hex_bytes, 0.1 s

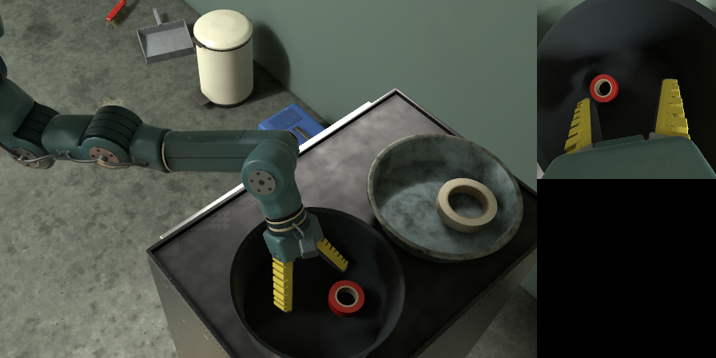R 81 913 456, 33 85 -41, -78 0 -63, 92. Base. Camera 986, 0 80 60, 100 -1 0

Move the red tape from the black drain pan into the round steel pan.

800800800800800800004800800800
